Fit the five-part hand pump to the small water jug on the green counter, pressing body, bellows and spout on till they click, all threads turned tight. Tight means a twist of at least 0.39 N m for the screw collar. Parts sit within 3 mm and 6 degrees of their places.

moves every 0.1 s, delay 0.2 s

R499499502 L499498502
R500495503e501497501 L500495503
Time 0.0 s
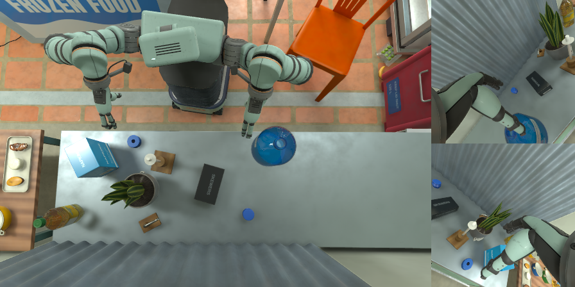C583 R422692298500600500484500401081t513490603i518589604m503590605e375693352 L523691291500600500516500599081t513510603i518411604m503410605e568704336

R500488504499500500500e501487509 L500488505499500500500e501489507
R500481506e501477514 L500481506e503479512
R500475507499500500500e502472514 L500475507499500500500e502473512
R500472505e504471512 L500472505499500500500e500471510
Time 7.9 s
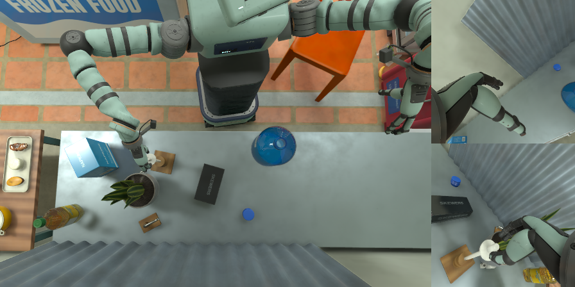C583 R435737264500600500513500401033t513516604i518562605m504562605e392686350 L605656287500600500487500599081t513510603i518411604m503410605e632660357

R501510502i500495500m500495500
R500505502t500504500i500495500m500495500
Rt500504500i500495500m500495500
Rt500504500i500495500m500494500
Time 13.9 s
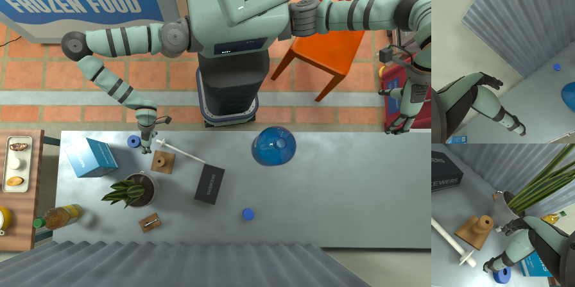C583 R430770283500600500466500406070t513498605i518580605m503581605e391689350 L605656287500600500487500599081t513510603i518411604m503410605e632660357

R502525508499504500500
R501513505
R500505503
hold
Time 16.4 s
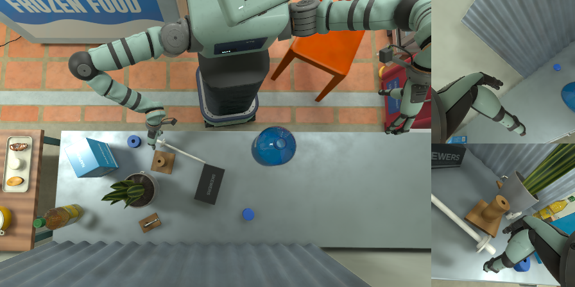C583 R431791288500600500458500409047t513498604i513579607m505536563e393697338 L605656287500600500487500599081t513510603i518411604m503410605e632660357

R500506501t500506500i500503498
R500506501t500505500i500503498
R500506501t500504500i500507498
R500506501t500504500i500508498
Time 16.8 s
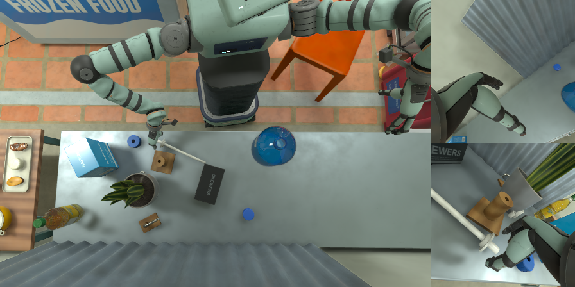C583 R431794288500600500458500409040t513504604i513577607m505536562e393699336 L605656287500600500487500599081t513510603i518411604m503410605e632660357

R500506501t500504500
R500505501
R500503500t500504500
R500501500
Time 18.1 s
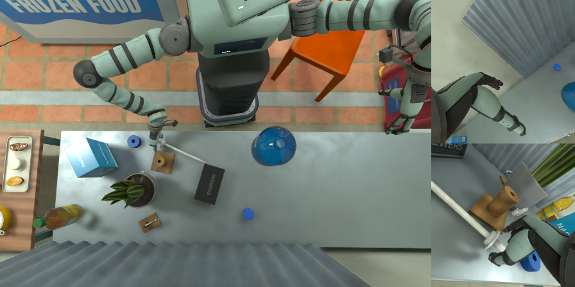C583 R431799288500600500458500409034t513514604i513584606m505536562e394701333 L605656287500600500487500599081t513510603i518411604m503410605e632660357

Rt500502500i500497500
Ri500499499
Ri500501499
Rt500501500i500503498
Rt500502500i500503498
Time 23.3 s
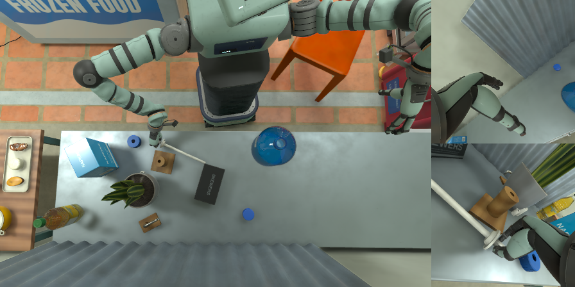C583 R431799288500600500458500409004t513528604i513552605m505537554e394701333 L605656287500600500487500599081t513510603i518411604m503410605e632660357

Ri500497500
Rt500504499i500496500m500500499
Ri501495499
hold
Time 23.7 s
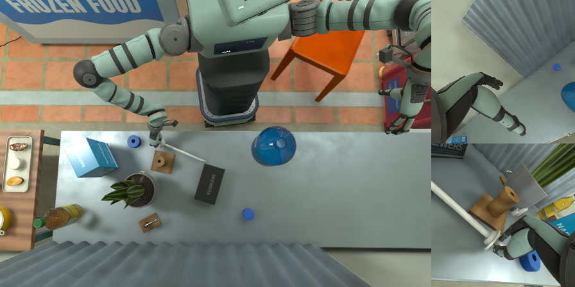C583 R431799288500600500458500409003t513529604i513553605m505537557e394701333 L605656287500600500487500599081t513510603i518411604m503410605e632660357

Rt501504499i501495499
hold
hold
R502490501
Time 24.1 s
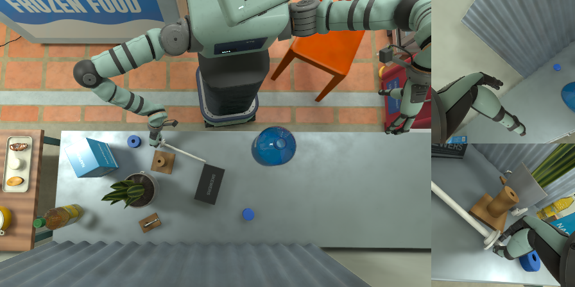C583 R431799288500600500458500409003t513529604i513552605m505537556e394701333 L605656287500600500487500599081t513510603i518411604m503410605e632660357

R504480500
R505473499
R506469498
R508468497
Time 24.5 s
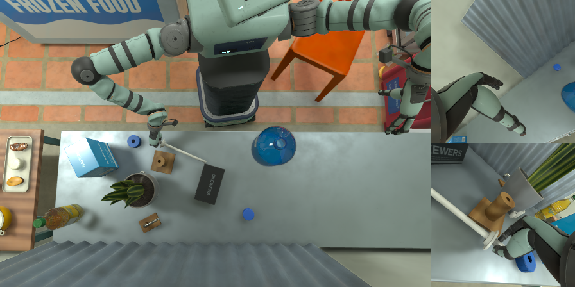C583 R432793288500600500458500409003t513529604i513552605m505537556e394699335 L605656287500600500487500599081t513510603i518411604m503410605e632660357

R510470496
R512470495
R512470495
R514472495
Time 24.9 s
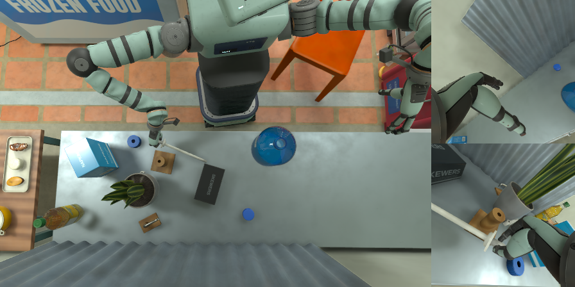C583 R436780286500600500458500409003t513529604i513552605m505537556e393694339 L605656287500600500487500599081t513510603i518411604m503410605e632660357

R516473494i500496499
R517473493i500497499
R518474493
R519476492m500500501e510492484
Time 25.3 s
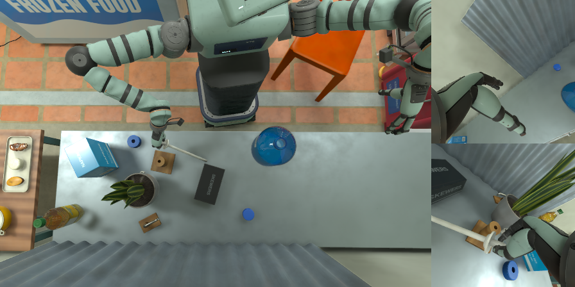C583 R442768283500600500458500409003t513529604i513552605m505537556e393691339 L605656287500600500487500599081t513510603i518411604m503410605e632660357

R521477491t500503499
R521477491
R520477492
R513474495
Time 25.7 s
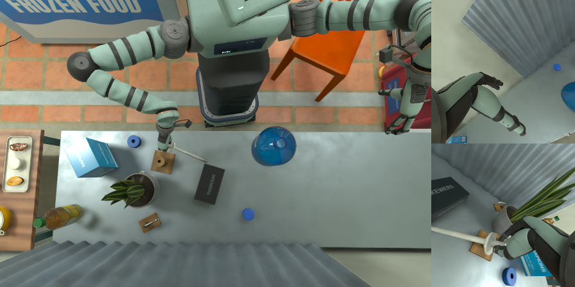C583 R451758279500600500458500409003t513529604i513552605m505537557e397688333 L605656287500600500487500599081t513510603i518411604m503410605e632660357

R506470498
R502468500
R500469501
R500474501
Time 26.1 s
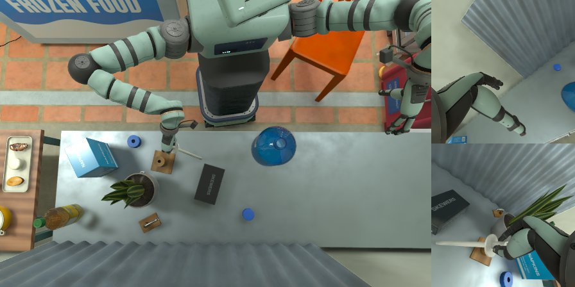C583 R456746276500600500458500409003t513529604i513552605m505537557e400684330 L605656287500600500487500599081t513510603i518411604m503410605e632660357

R500480501
R500488501
hold
Rt500504499i501496499
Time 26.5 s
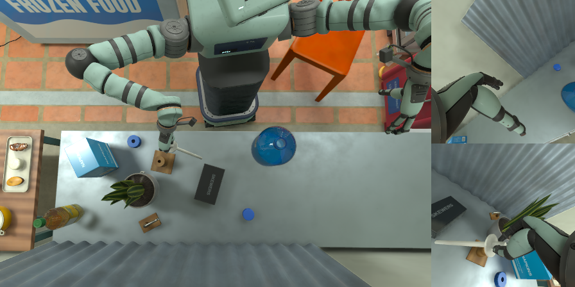C583 R456736277500600500458500409003t513529604i513552605m505537557e399682333 L605656287500600500487500599081t513510603i518411604m503410605e632660357

Ri501495499m500500499
hold
hold
Rt500505499
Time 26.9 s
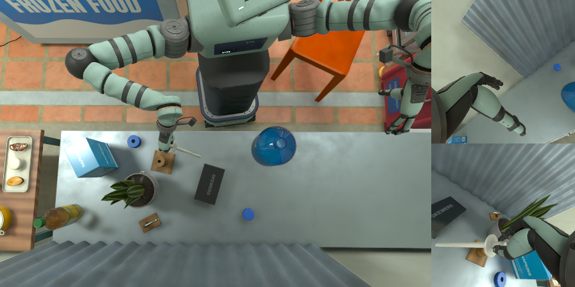C583 R456736276500600500458500409002t513529604i513551605m505537557e399682333 L605656287500600500487500599081t513510603i518411604m503410605e632660357

R500499502
hold
hold
hold
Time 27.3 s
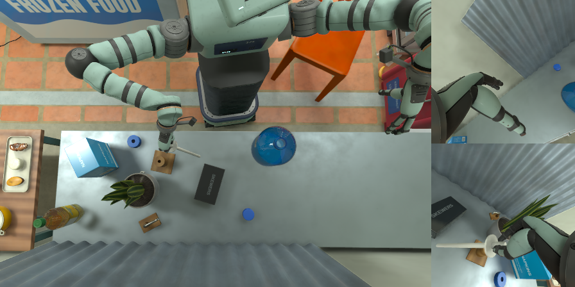C583 R456736277500600500458500409002t513529604i513551605m505537556e399682333 L605656287500600500487500599081t513510603i518411604m503410605e632660357

R507491501500499501500t501508497i501491497 L508494503500502500500t500495501i500505501m500506500
R516483501499497502500t502511496i502489496m500501498 L519489504500503500500t500489501i500511501m500511500
R526474502498493503500i502489496 L532492505500504500500t500489501i500512501m500512500
R534467503498490504500t501507498i501492498 L539498507500506500500t500488500i500511500m500512500
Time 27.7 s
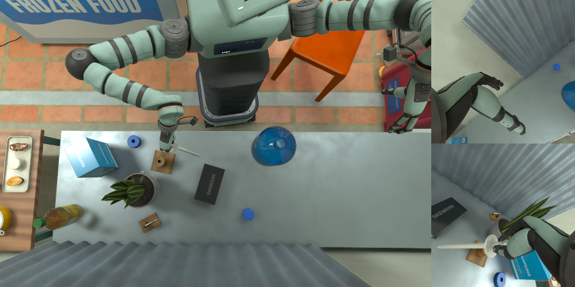C583 R458734277499600499460499409001t513530604i513551605m505537556e400681332 L607654287500600500489500599081t513508604i518414605m503414605e632660357

R539464503498490504500t501504499i500496499m500500499 L532504506500505500500t500489500i500511500m500512500
R541464503498490505500e530475481 L519508504500503500500t500489500i500511500m500512500
R541465502498489505500i500494498m500500501 L507505503t500488500i500511500m500511500
R541466502498489504500t500506498i500493498m500500501 Lt500496500i500501500m500501500
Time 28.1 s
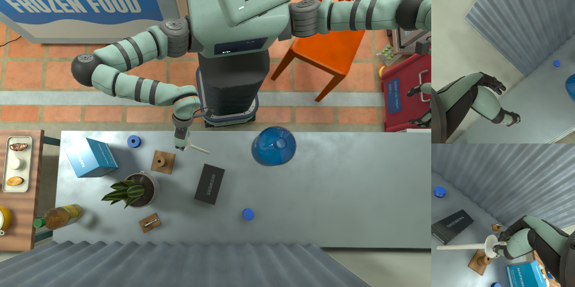C583 R473720277493600496473494404002t513530604i514551605m505538554e409674325 L621655289500600500496500600051t513493605i518430606m504429605e636664359

R542467503498490504500t500508498i501492498m500500499 Lt500501500i500502500m500501500
R542468503498490505500t501509497i502491497 L499498501t500497500i500502500m500502500
R544469503498489505500t501510497i502490497 Lt500497499i500505499
R544470503498489505500t501511496i501489496 Lt500499500i500502500m500502500
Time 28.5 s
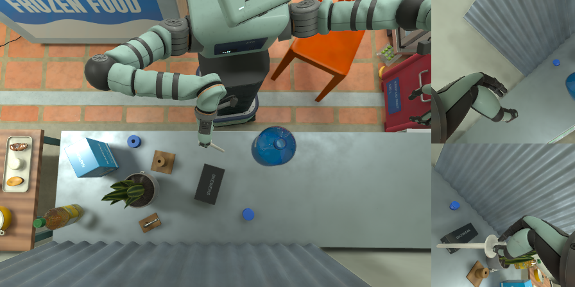C583 R492705277486599492489490401002t513530604i513551605m505537554e424663318 L622656289500600500497500600040t513487605i518435606m504435605e637665360

R544471503498490505500i501489496 Lt500499500i500502500
R544471503499490505500t502512496 Lt500494499i500504499m500502499
R545472503499490505500 Lt500498500i500501500m500501500
R545473502499490505500 Li500498500
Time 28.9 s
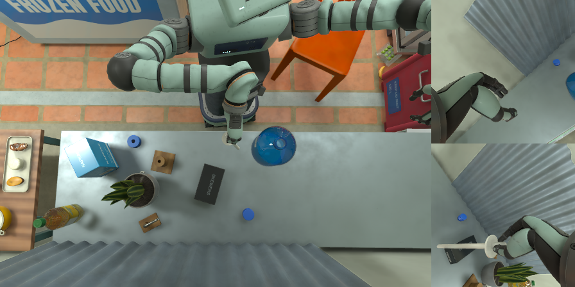C583 R512692278479597487506488401001t513530604i513550605m505537553e442654315 L623656289500600500497500600034t513485604i518439605m504438605e637665360

R546474502499490505500
R546476502499490505500e547502498
R547477503499489506500
R547480502499489506500
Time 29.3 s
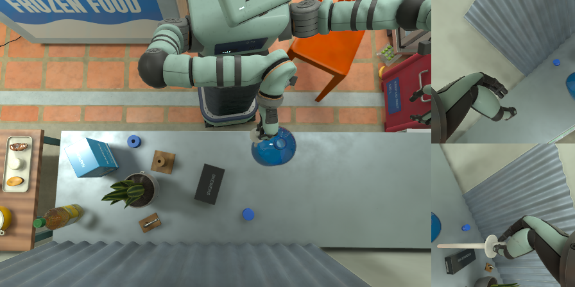C583 R533681279473595483522489403001t513530604i513550605m505537553e463650315 L623656289500600500496500600032t513483604i518438605m504438605e637665360

R546485502499491505500
R543490502499492505500
R530499501499493504500
R516506501499495502500
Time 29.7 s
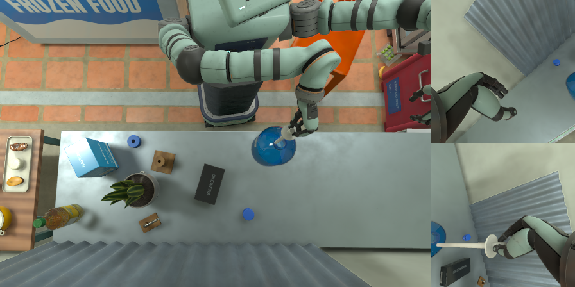C583 R555673279466592479537492408001t513530604i513550605m505537553e486652318 L623656289500600500496500600032t513483604i518438605m504438605e637665360

R505505500t501509497i502491497
Rt500506498i501494498
Rt500504499i501495499m500500501
hold
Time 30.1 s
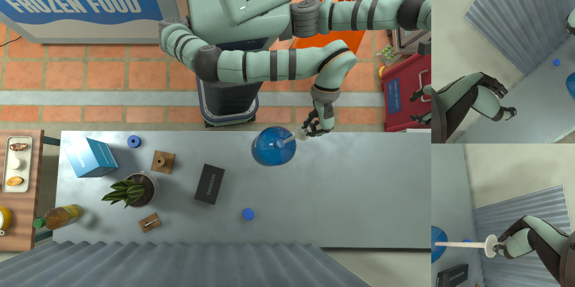C583 R562675279465591476543493410001t513530604i514550605m505537553e495656320 L622656289500600500497500600032t513483604i518438605m504438605e637665360

Rm500500502
Ri500495498
R497498501 L497498502
L497497502
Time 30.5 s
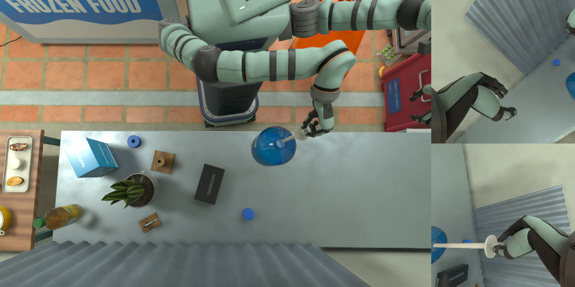C583 R562675279465591476543493410002t513529604i514550605m506537554e495656320 L623656289500600500497500600032t513483604i518438605m504438605e637665360

hold
hold
L498498502
hold
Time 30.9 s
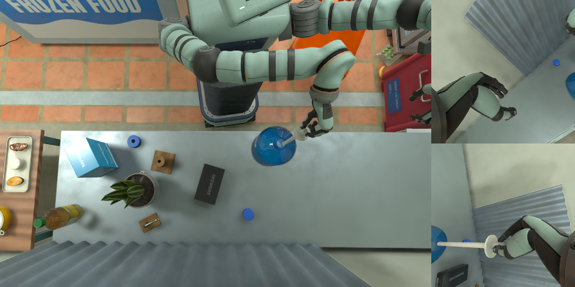C583 R562675279465591476543493410002t513529604i513550605m506537555e495656319 L622655290500600500497500600032t513483604i518438605m504438605e637665360

R498502501501500501500
R499508501502500504500
R500519501502500504500
R500532502
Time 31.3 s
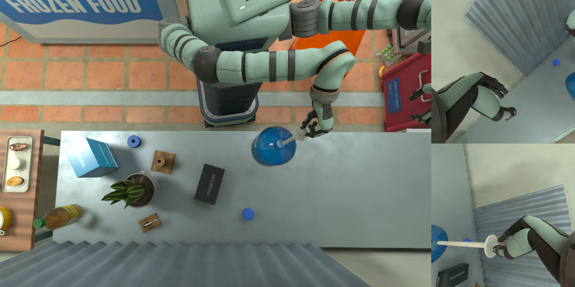C583 R562676279464590477543495410002t513529604i513550605m506537555e495656319 L622655290500600500496500600032t513483604i518438605m504438605e637665360

R499542501
R498546501500500500500t501507498i501495499
R498548501t501509497i501493498m500500499 L498498501
R499548501t501510497i501492497
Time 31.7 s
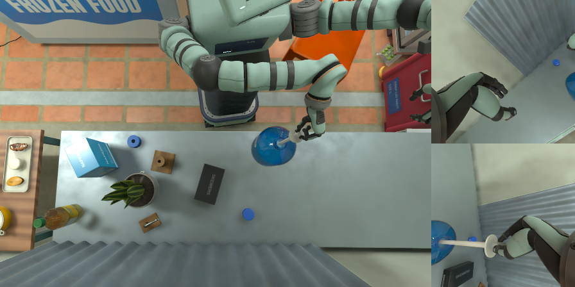C583 R562692279461589478543497410002t513529604i513550605m506537555e494660315 L622655290500600500497500600032t513483604i518438605m504438605e637665360

R499548501i501490497m500500498e501524484
R499548502t502511496i502490496
R498545501t501507498i501493498
R498539501t501505499i501496499
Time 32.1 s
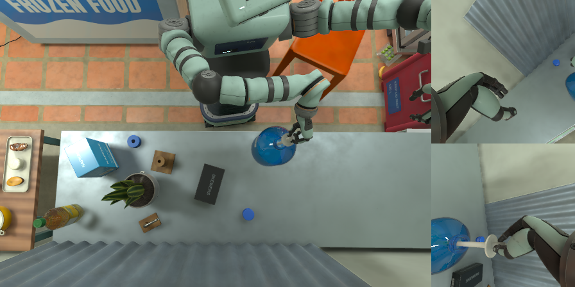C583 R562714279461589478543497410001t513530604i513550605m506538554e494668309 L622655290500600500497500600032t513483604i518438605m504438605e637665360

R499530502m500500501
R499520501m500500502
R499513501
R499510502
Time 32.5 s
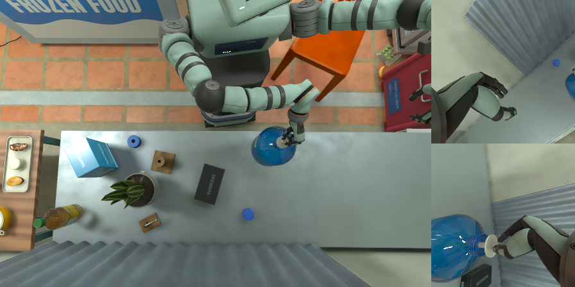C583 R562731279461589478543497410001t513530604i514550605m506537553e495676305 L622655290500600500497500600032t513483604i518438605m504438605e637665361

R498507501
R498503501
hold
R499499501t501506498i500494498
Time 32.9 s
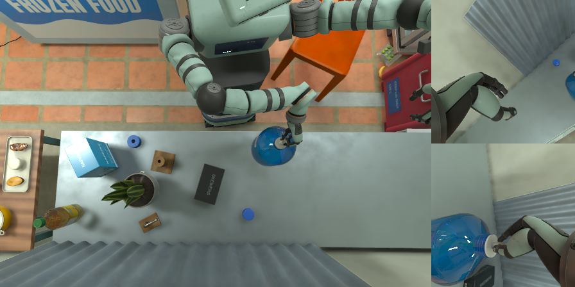C583 R562736279461589478543497410001t513530604i514550605m506537555e496679304 L622655290500600500497500600032t513483604i518438605m504438605e637665361

Rt502507498i501493498
Rt501504499i501496499
Rt500501500i501500500
R499498501500501500500t500499500i500501500
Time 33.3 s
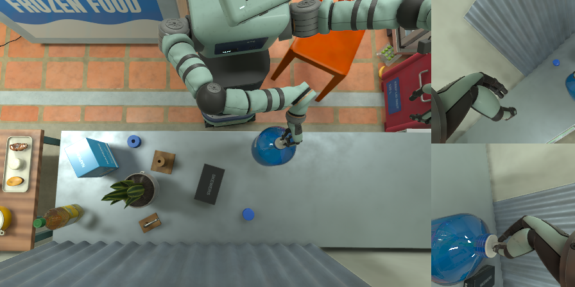C583 R562736279461589478543497410001t513530604i513550605m506537555e496679304 L622655290500600500497500600032t513483604i518438605m504438605e637665360

Rt500498500i500502500
Rt500497500i499502500
Ri500503500
Rt500491500i499508500m500500502
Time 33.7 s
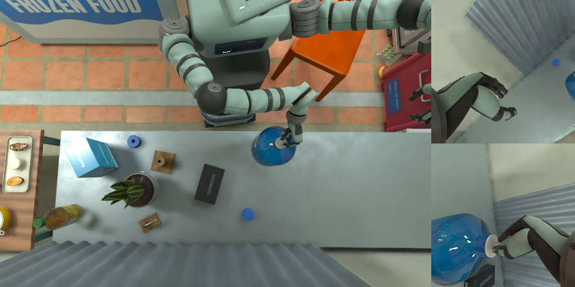C583 R562736279461589479542497410004t512528605i514552605m506537555e496679304 L622655290500600500497500600032t513483604i518438605m504438605e637665360

R498496501t500496500i499503500m500501503
R498491501t500492500i499507500m500499506
R499486501t500489500i500510500m500499504
R499482501t500484500i500515500m500500502
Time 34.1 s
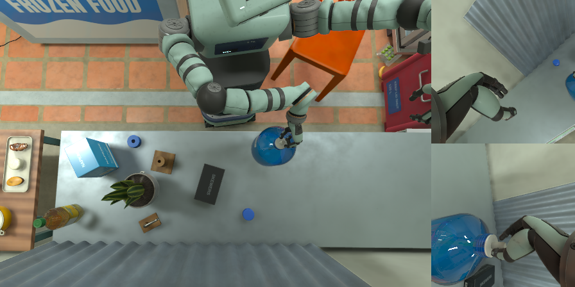C583 R562735279461589479543497410013t512522605i513558605m506538557e496679304 L622655290500600500497500600032t513483604i518438605m504438605e637665360

R499482502t500485500i500514500m500500502
R499484502
R499487501
Ri500501500
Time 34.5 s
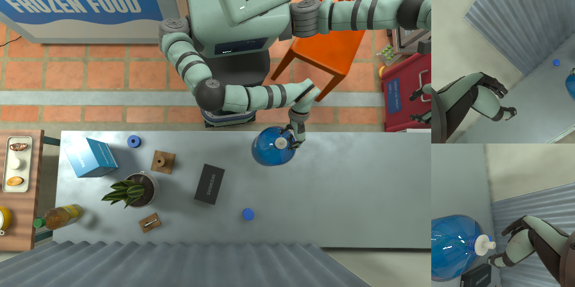C583 R562728279461589479543497410036t512507605i512574606m506537561e495675306 L622655290500600500497500600032t513483604i518438605m504438605e637665361

hold
R499498501
hold
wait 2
Rt500499500i501501500m500500502
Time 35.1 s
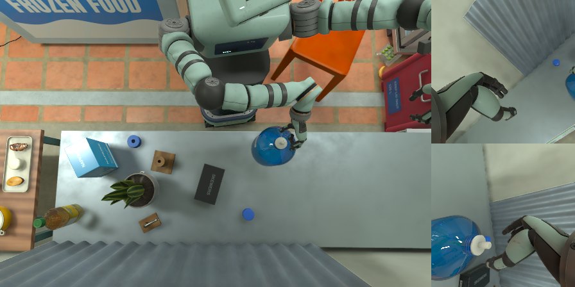C583 R562726279461589479543497410040t512503605i512576605m506537562e495674306 L622655290500600500497500600032t513483604i518438605m504438605e637665360

Rt500496500i502505500m499502513
Rt500491500i503510500m498514532
Rt500489499i504511499m498540539
Rt501491498i504508498m499549528
Rm500535511
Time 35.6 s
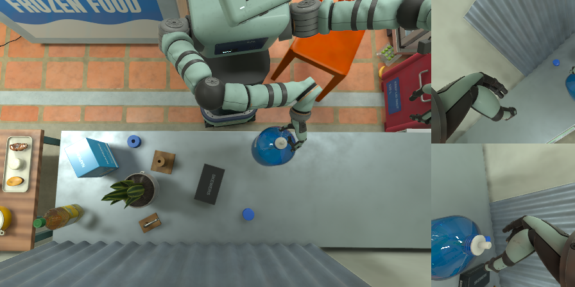C583 R562726279461589479543497410049t512499605i514582606m505538577e495674306 L622655290500600500497500600032t513483604i518438605m504438605e637665360

Rm500519500
Ri500502499m500508499
Rm500505500
hold
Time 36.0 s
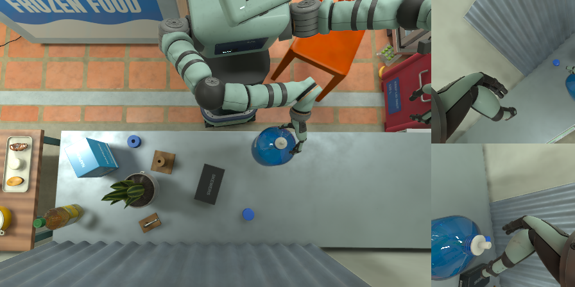C583 R562726279461589479543497410081t513490603i518586605m503586605e495674306 L622655290500600500497500600032t513483604i518438605m504438605e637665360

hold
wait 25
R488499500500501499500
R476500498500502498500
R463504497500502497500
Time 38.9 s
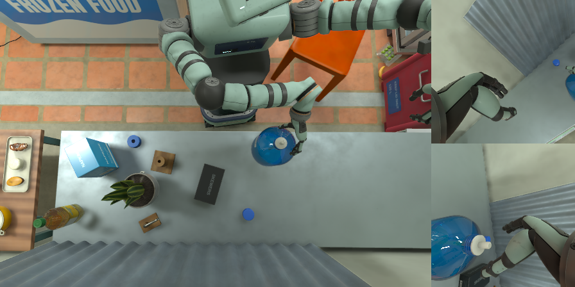C583 R562726279461589479543497410081t513490603i518586605m503590605e495674306 L622655290500600500497500600032t513483604i518438605m504438605e637665360

R453508497500503496500e459501485
R448512497501504496500
R447514496501505496500
R447515497501505496500
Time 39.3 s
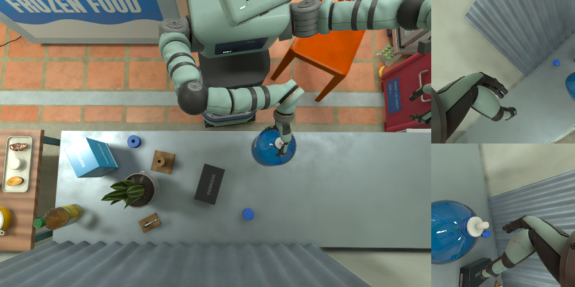C583 R547728278464591479539495408081t513490603i518587605m503590605e481672301 L622655290500600500497500600032t513483604i518438605m504438605e637665360

R447515498501505496500
R447516498501505496500
R447517498501504496500
R447517499501504496500
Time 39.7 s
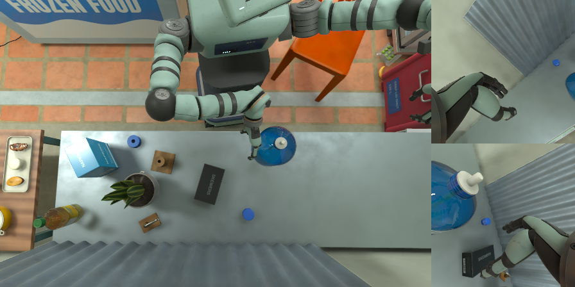C583 R524735276469594482533493406081t513490603i518587605m503590605e458673298 L622655290500600500497500600032t513483604i518438605m504438605e637665361

R448517499501505496500
R448518499501505497500
R448518501502504497500
R448518501502504496500
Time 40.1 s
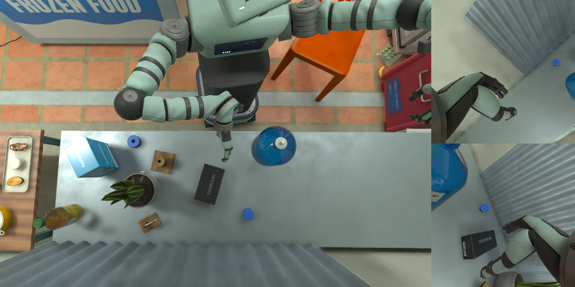C583 R504742276475596485527492404081t513490603i518587605m503590605e435680301 L622655290500600500497500600032t513483604i518438605m504438605e637665360

R449519501501505496500
R449519502501505497500
R449519502501505497500
R450520503501504496500
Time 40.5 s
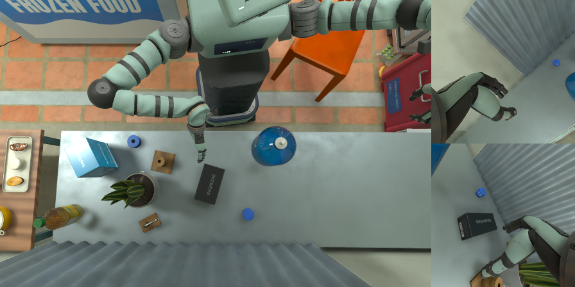C583 R479752276480597489519493402081t513490603i518587605m503590605e412688313 L622655290500600500497500600032t513483604i518438605m504438605e637665361

R450521504501504496500
R450521504501505497500
R451521505501505497500
R452521506502504496500
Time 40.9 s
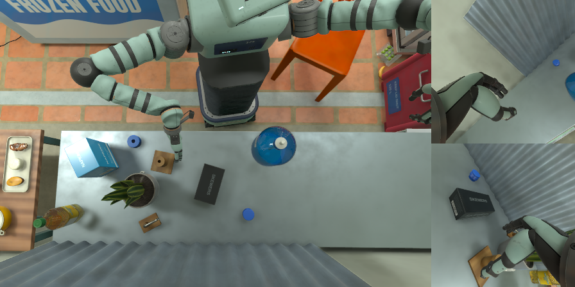C583 R456762277486599492512493401081t513490603i518587605m503590605e396691333 L622655290500600500497500600032t513483604i518438605m504438605e637665360

R451522507502504496500
R452523508501505496500
R453524510501505496500
R454524511502505497500
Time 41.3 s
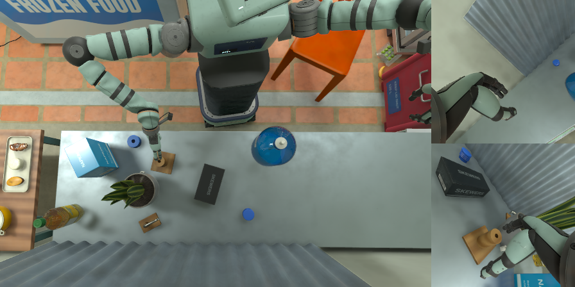C583 R437771279490599495506495400081t513490603i518587605m503590605e391690349 L622655290500600500497500600032t513483604i518438605m504438605e637665360

R455524512502504497500
R457524513502504496500
R461523514502504497500
R472518512501503498500
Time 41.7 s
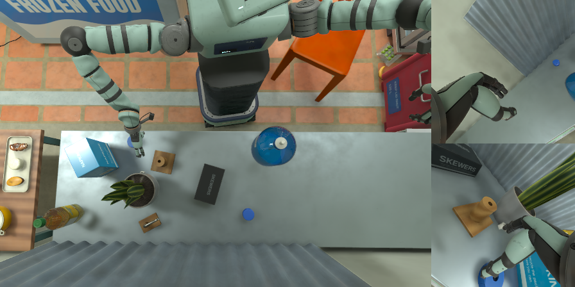C583 R414784284496600498498498400081t513490603i518588605m503590605e390689355 L622655290500600500497500600032t513483604i518438605m504438605e637665360

R482511508500502499500
R491504504
hold
R501499501
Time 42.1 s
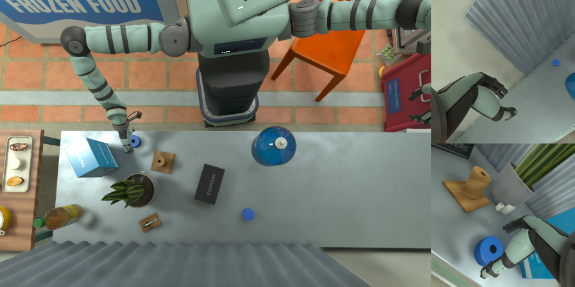C583 R401792288500600500494500400081t513490603i518588605m503590605e389690355 L622655290500600500497500600032t513483604i518438605m504438605e637665360

hold
hold
hold
hold
